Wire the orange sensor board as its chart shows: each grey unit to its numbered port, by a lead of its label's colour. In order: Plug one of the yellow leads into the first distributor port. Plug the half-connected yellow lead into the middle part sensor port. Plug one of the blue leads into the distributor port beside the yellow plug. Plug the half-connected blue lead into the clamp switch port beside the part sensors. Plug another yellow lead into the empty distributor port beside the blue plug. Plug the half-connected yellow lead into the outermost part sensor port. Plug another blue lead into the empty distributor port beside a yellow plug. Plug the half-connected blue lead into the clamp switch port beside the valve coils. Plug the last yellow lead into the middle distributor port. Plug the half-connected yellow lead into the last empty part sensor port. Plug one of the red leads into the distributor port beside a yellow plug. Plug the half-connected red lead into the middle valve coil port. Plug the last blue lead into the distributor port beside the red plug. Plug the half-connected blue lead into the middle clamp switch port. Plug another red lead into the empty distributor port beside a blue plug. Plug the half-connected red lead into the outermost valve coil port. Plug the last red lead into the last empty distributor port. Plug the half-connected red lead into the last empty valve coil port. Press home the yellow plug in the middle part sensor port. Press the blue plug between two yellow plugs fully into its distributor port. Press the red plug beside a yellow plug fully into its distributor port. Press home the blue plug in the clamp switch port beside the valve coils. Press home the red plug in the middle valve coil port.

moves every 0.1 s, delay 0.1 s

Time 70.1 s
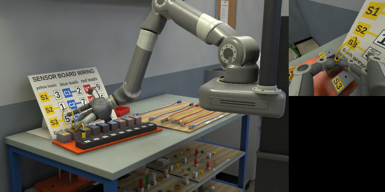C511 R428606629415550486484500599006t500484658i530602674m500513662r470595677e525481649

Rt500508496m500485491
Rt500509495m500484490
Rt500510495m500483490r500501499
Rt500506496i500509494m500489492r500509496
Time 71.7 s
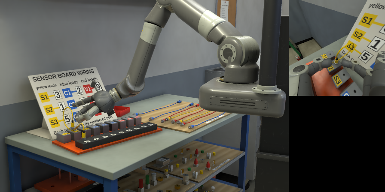C511 R431597630415550485483500598025t500475658i530622660m500523660r470624657e530474647

R506459510500489500500
R504459512500488500500
R505462514500489498500
R506464516501490497500e520479491
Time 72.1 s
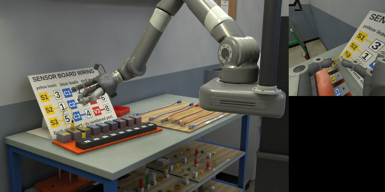C511 R434579634418550473468500595025t500475658i530622660m500523660r470624657e545464650

R506466519502492494500e505473472
R509469524504495488500e497468456
R511471528506499484500e498471455
R514478533507505482500
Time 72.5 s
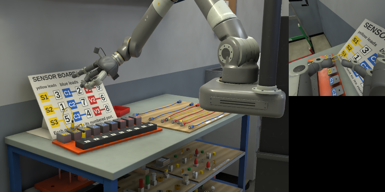C511 R438565643428561468460500591025t500475658i530622660m500523660r470624657e549452639

R517488537507512481500
R518494538507517480500
R518500539505522481500
R520505539503527483500
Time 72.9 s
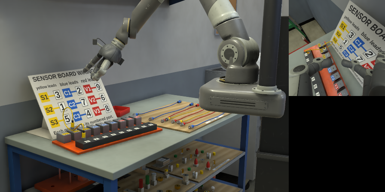C511 R446561659443581487479501598025t500475658i530622660m500523660r470624657e548444623

R522510541502531485500
R523514541500534486500
R523518541498537487500
R524521542497539487500
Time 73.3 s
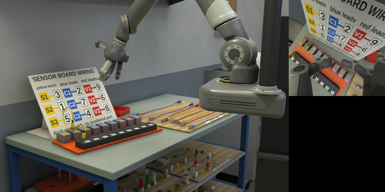C511 R456566677462592509526502596025t500475658i530622660m500523660r470624657e541444614

R526523542495541487500
R527525541493542489500
R527527540492543490500
R528528539491543491500
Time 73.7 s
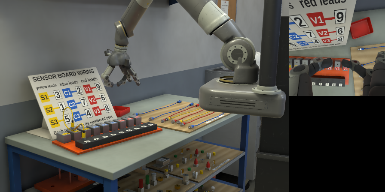C511 R469576695486598515578502562025t500475658i530622660m500523660r470624657e525455612

R527529536490542494500
R527530535489542496500e485541537
R527530534489541498500
R527529533489540500500
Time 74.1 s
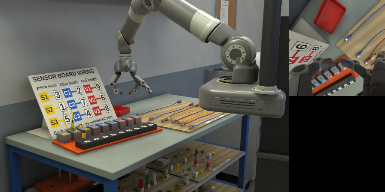C511 R481589710501600502600499502025t500475658i530622660m500523660r470624657e513473624

R525528530490538502500
R521523526491533503500
R517518521493526503500
R511511513496516503500
